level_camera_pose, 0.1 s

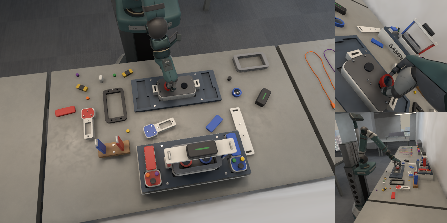R 28 743 437, -2 100 -3, 34 -2 -94, 23, tips 15 19 124, 15 70 125, 6 44 63. Base. Camera 826, 3 92 39, 100 -3 0
R507686359498600497534498406023t500500500i500500500m500500500 B500500500

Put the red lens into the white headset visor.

R507687359498600497535498406008t501510498i501490497
